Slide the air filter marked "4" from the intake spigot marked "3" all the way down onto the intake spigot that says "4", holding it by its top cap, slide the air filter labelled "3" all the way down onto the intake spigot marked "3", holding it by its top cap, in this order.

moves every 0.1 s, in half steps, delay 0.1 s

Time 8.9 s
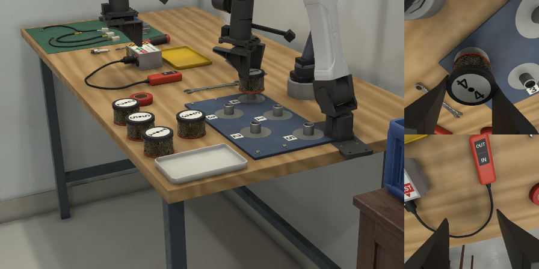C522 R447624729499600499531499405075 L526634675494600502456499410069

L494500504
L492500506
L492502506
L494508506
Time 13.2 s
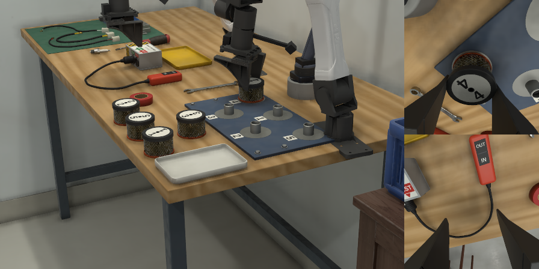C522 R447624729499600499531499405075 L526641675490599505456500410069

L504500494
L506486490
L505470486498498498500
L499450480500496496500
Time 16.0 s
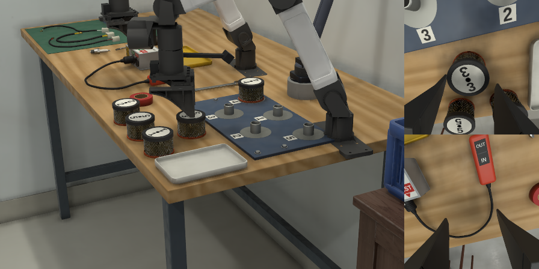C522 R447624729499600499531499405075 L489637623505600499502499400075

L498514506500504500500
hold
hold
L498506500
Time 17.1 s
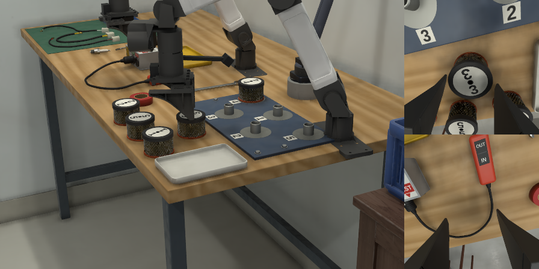C522 R447624729499600499531499405075 L489639624505600500500500400075

L494524500
L498522500
L500518500500502500500
hold
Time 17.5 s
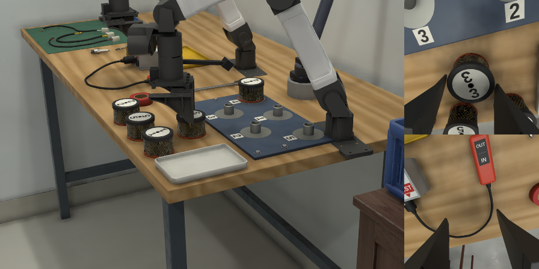C522 R447624729499600499531499405075 L489642624505600500500500400075

L498508500
hold
L498506500500502500489
hold
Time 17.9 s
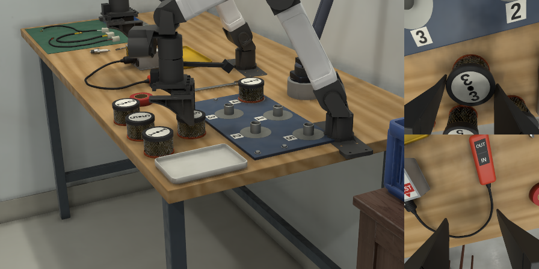C522 R447624729499600499531499405075 L489643624505600500500500400075

hold
hold
hold
L498504500500502500493
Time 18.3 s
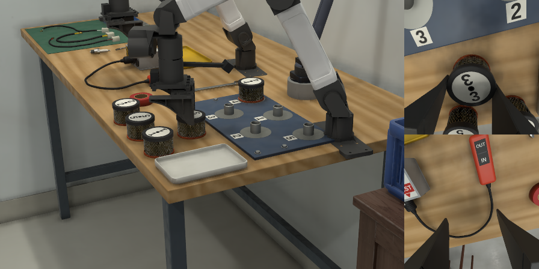C522 R447624729499600499531499405075 L489643624505600500500500400069

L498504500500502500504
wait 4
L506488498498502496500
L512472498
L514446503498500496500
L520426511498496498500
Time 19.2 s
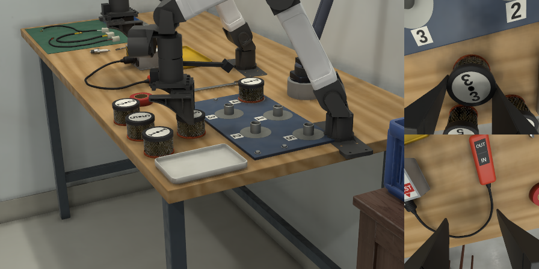C522 R447624729499600499531499405075 L489642624505600499500499400069

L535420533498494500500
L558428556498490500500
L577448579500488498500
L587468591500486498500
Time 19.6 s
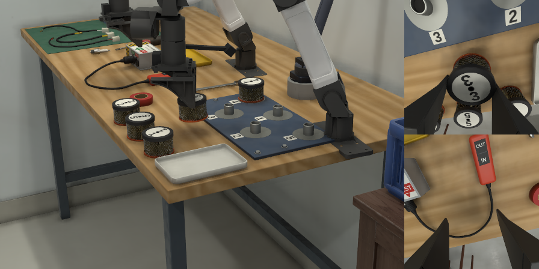C522 R447624729499600499531499405075 L491632628502600499499499400069

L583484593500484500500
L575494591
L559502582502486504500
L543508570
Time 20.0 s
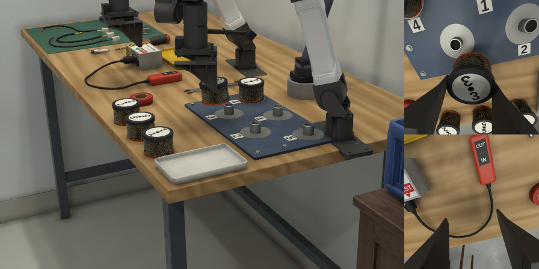C522 R447624729499600499531499405075 L504628641503600499501499400069

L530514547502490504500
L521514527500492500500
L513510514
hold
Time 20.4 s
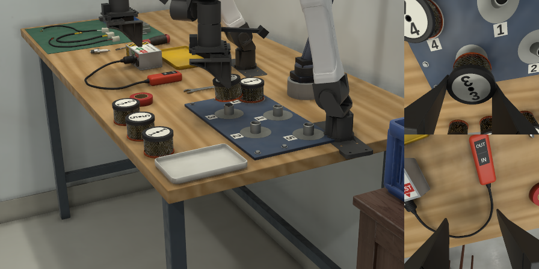C522 R447624729499600499531499405075 L511630649503600499503499400069

L500502504
hold
L498500504502498504500
L490502504500500512500
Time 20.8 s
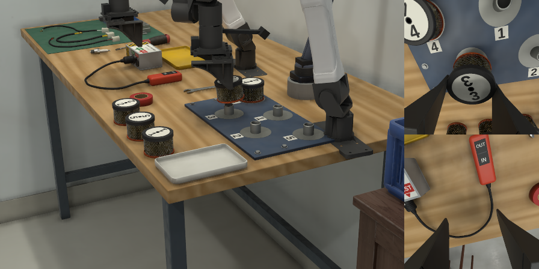C522 R447624729499600499531499405075 L512631649504600499505499400069

L484504505501502522500
L486508503499504526500
L488510500499504526500
L490514500499502522500
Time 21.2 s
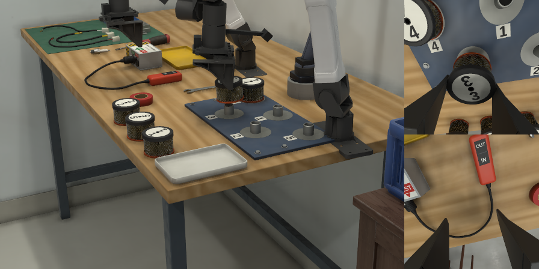C522 R447624729499600499531499405075 L512631650497600499503499400069

L488514502
L490512502500500510500
L490510500500498506500
hold
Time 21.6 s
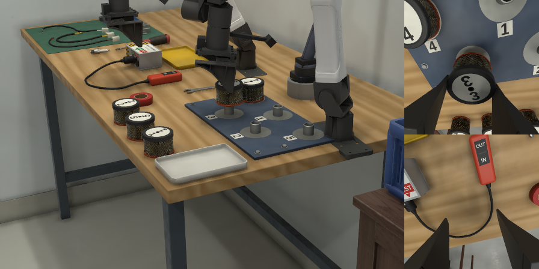C522 R447624729499600499531499405075 L512633650491600499501499400069

hold
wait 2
L496502498
L494504496500496502500
L494508494
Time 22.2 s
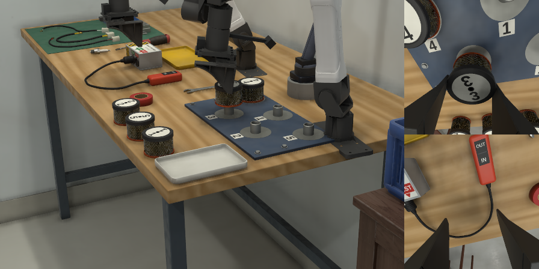C522 R447624729499600499531499405075 L511634649491600499501499400069

L492510496
L494514498
L492516500
L494518500
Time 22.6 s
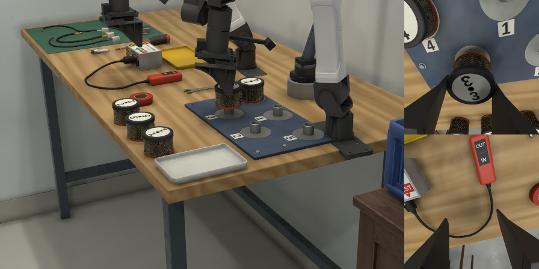C522 R447624729499600499531499405075 L511635649491600499502499400069

L492518500
L492518500498498502500
L492518500
L492520500
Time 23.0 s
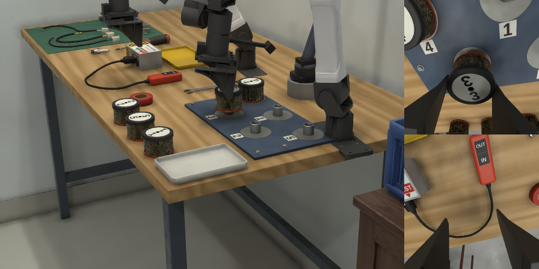C522 R447624729499600499531499405075 L511637649491600499503499400069

L494520500
L494518500
L494518500
L494514498
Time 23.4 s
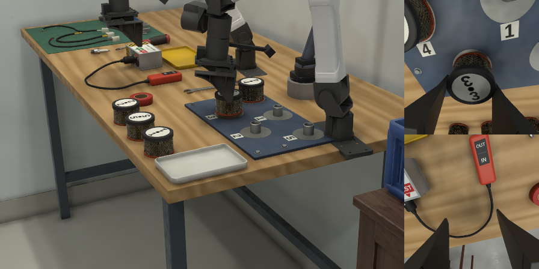C522 R447624729499600499531499405075 L511640649492600499502499400069

L494512498
hold
hold
L500504498498498500510
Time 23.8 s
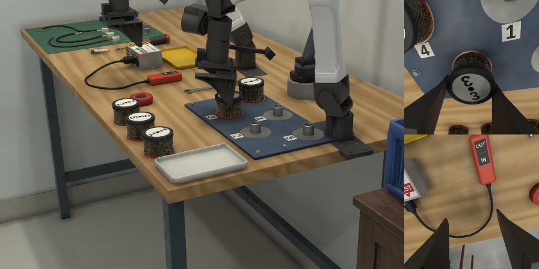C522 R447624729499600499531499405075 L511641649491600499503499400069

L504500496498498498500
L508486494
L510464494496498496500
L510432494
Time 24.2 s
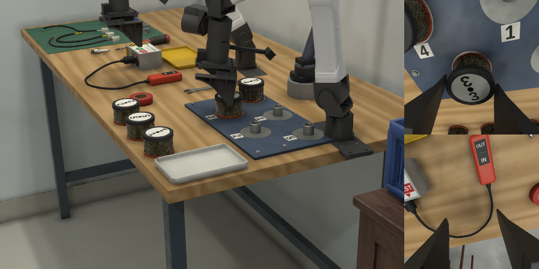C522 R447624729499600499531499405075 L511641649492600498503499400075

L510408494
L514398491
L520402489
L520422489496498492500
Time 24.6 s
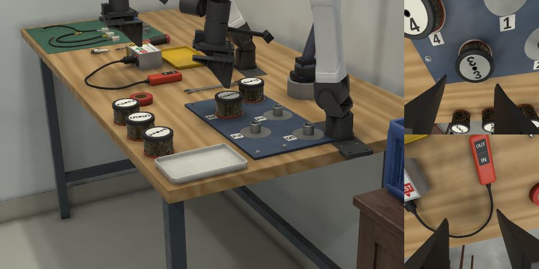C522 R447624729499600499531499405075 L510628650489599499503500400075

L516444491496498494500
L514468491
L510484494498498496500
hold
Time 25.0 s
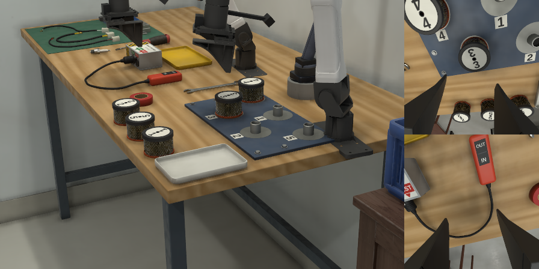C522 R447624729499600499531499405075 L511620649490600499503499400075

hold
hold
hold
hold
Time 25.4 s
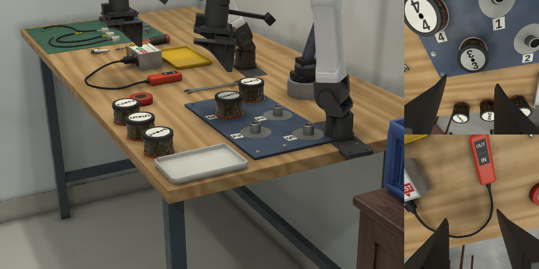C522 R447624729499600499531499405075 L511619649491600498503499400075

hold
hold
hold
hold
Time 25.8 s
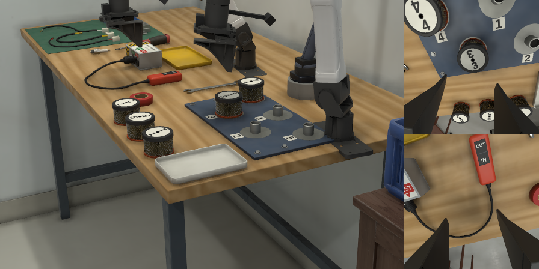C522 R447624729499600499531499405075 L511619649491600498503499400075

done
